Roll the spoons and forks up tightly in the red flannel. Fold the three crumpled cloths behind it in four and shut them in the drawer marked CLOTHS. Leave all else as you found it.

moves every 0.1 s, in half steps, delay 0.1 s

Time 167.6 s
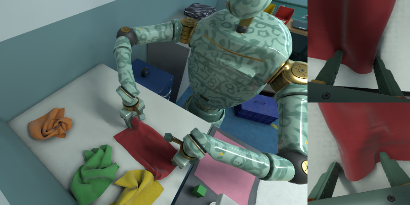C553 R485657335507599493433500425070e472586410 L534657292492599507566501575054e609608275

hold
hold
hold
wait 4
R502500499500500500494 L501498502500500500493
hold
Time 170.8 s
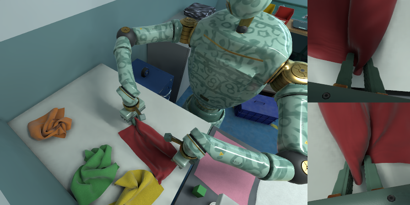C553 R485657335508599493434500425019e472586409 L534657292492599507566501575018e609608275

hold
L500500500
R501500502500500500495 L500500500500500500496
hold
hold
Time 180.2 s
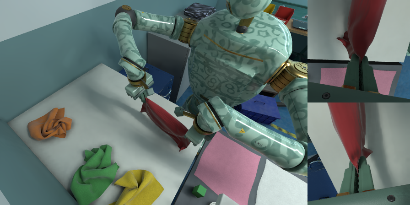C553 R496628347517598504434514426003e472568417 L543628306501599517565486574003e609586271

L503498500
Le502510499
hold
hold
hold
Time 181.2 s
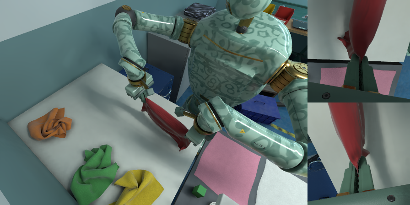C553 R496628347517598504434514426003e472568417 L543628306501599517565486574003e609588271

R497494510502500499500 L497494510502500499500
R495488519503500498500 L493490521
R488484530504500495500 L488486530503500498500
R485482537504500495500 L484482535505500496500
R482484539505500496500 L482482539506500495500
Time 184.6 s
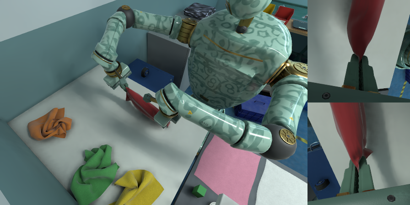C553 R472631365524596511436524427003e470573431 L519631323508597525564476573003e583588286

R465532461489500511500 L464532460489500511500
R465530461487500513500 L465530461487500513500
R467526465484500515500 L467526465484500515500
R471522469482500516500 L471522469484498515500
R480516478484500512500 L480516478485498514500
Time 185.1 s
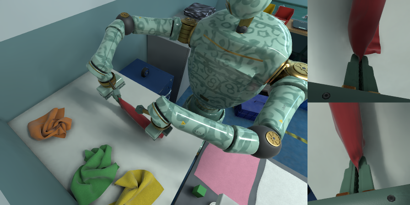C553 R463640354515599502434511426003e469578425 L510640313499599515566490574003e580594288

R486510485489500509500 L486510485490500510500
R492504493494500505500 L494504492495500506500
hold
R501498502498500501500 L502498499498500501500
hold
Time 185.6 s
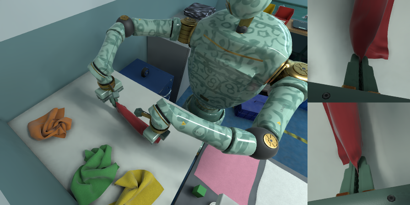C553 R459643351509599493434501425003e469581426 L507643309492599507566500575003e581597288

hold
hold
hold
R496502495494500505500 L498502497494500505500
R493508491487500513500 L493508491487500513500
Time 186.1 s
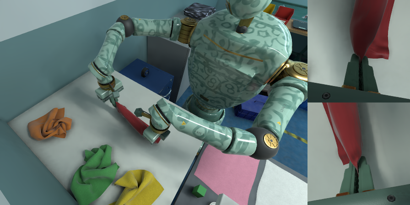C553 R459642351508599493434500425003e469581426 L507643309492599507566500575003e581597288

R490514487479500519500 L487514487479500519500
R486516485474500522500 L485516484474500522500
R485516484471500525500 L485514484471500525500
R484514482471500525500 L487514483472500526500
R485514484471500525500 L487514483472500526500
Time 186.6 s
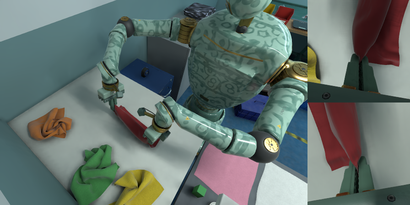C553 R456646347492596475436476427003e469585433 L503647305476596488564525572003e584601286

R486516485471500525500 L485514484472500526500
R486514485471500528500 L486514485472500526500
R486512485471500528500e505522529 L488512484471500525500
R488510484470500526500e506522524 L488510484471500525500
R486510485471500525500 L487510487472500526500
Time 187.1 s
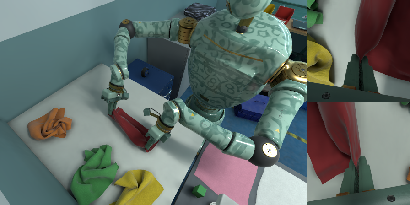C553 R452650342471583452445444438003e470591441 L500651301455582465555556562003e588607285

R489510489474500522500 L489508489476500524500
R491506489478500520500 L491506489479500519500
R494504492484500515500 L494504492484498515500
R496502495489500511500 L496502495489498511500
L498500497494500505500
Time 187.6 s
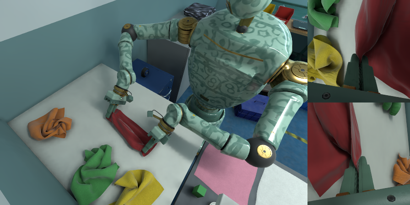C553 R449653339458564436457424452003e471598445 L497653298441564450542577548003e589613286

R500500500
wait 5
L502500499
hold
hold
R500498500498500501500
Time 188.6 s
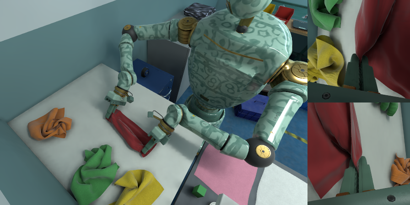C553 R449653339456562435459422454003e471599445 L496653297440561448541579546003e590613287

hold
R500500500500500500510 L500500500500500500510
R500502500500500500504 L499502498500500500504
R499502498 L499502498500500500497
R499498498500500500506 L499498498
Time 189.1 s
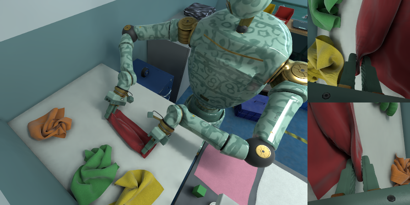C553 R449653339456561435459421454005e471600445 L496654297440561448541579546005e590613287

R499494498500500500512 L499494498500500500506
R499492498 L499492498
R499494498 L499494498
hold
hold
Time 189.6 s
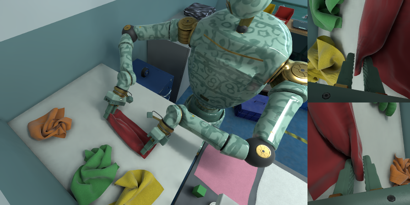C553 R448652338456561435459421454017e471599445 L496653296440561448541579546017e589613287

hold
hold
R491498507 L509498493
R481498518 L519498482
R472496526 L530496474
R467494533502500499503 L535494470502500499503
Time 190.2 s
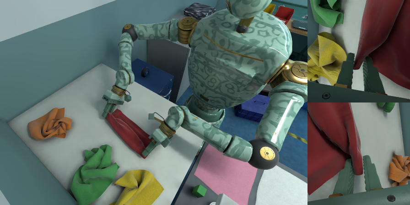C553 R446652340456561435459421454017e471599446 L498653294440561448541579546017e591613285

R472492532509500493500 L533492474508500491500
R481488528518500484504 L527488482518498484504
R490486520524502479500 L517486489524498479500e502464486
R495488514527502476503 L511488494524500476503
R499490508527500476500 L507490499526500475500
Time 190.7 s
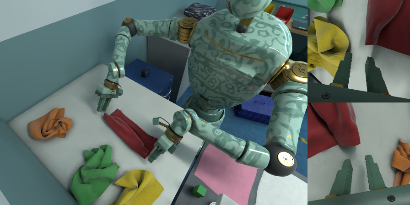C553 R440650347463574444450434444027e471593449 L505650288449574457549567556027e598608280

R499490506527500476503 L506490501526500475503
R501488504527500476500e492470453 L506488501527500476500
R502488506527500476504 L506490501527500476504
R502488506527500476500 L505490504527500476500
R501490504526500475503 L505490504526500478503
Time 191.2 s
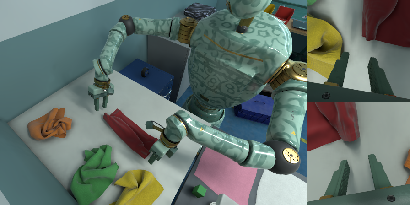C553 R440647349481592465439461431034e469585439 L507648288467592478561538569034e594601280

R500490503526500475500 L505490504526500478500
R501490502527500476500 L504490505526500478500
R502490503524500479500 L502490503524500479500
R502492503519500482503 L504492505521500484503
R501494502515500486500 L504494505516500488500
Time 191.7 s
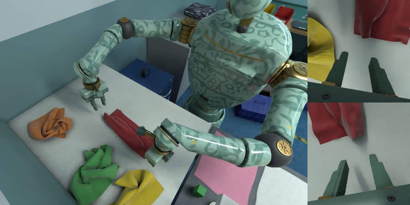C553 R440645350502599487434492425040e469582424 L507646289487599500566509575040e587596283

R503494500510500490500 L502494503511500491500
hold
hold
hold
hold
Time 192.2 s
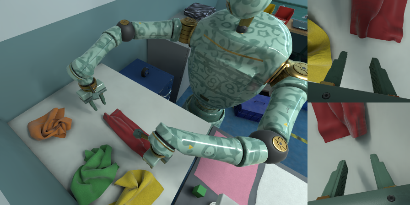C553 R440645350508599493434500425040e470582417 L508645290491599507566501575040e584595285

R507496492500500500506 L492500506500500500505
R514492482500500500517 L481500512500500500513
R522492470 L469500519
R527494464 L463502524
R530504464 L464510525
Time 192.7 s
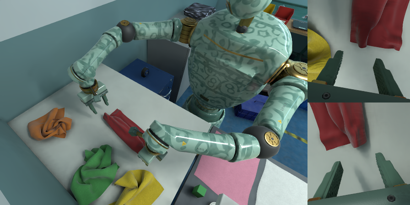C553 R443644345508599493434500425057e471582415 L503645292492599507566500575053e580595288

R528518471 L472518522
R521534481e503510485 L481530515
R511542491 L491536507
R505540496 L497534502
R502536499 L498530501
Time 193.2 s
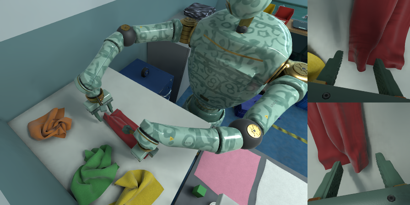C553 R448651339508599493434500425057e472584410 L497653296492599507566500575053e574598296

R501526502 L498522501
R501518502 L501516502
R501508502
hold
L500500500
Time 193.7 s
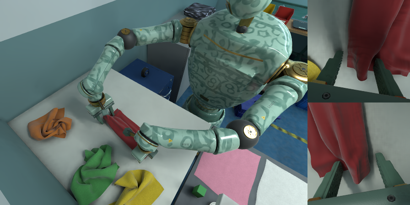C553 R448657339508599493434500425057e472588409 L497657297492599507566500575053e574601297

hold
hold
R500500500
R500500500500500500494 L501500502500500500495
R504500502 L502500503
R506500505500500500487 L504500505500500500488
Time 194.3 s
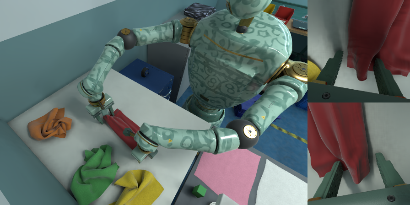C553 R448657339508599493434500425051e472588409 L497657297492599507566500575048e573601297

R506500508 L506500505
R506500508500500500492 L508500507500500500492
R508500507 L508500507
R505500506500502500492 L506500505500500500494
R506500508 L505500506
